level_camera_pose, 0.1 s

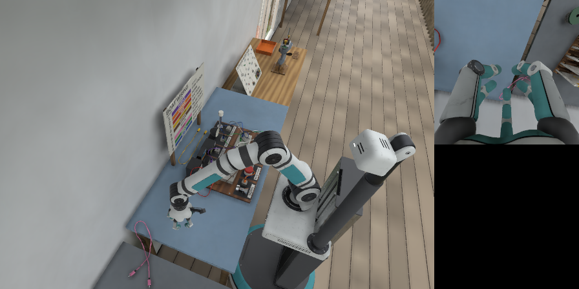R -115 1196 560, 0 100 0, -87 0 -50, 42, tips 0 -29 147, 27 -9 146, 17 23 146, -17 23 147, -28 -9 146. Base. Camera 2196, 3 76 65, 100 -4 0
R471799390500600500413500450042t500500500i500500500m500500500r500500500l500500500 B500500500

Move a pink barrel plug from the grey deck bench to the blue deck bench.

B521492500
